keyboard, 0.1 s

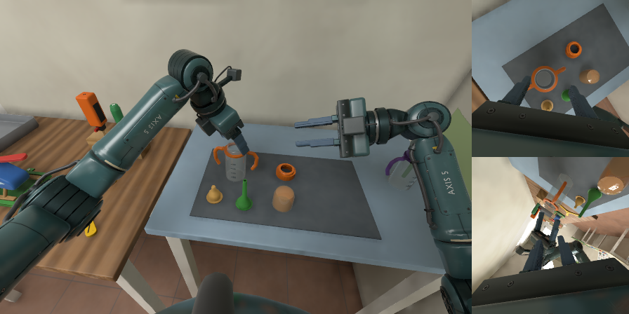R 140 272 377, -93 30 23, 5 70 -71, 29. L -6 327 426, 35 91 24, 59 -1 -81, 76. Base. Camera 473, 0 67 74, 100 0 0

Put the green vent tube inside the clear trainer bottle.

L> d3 r2 s21 q1
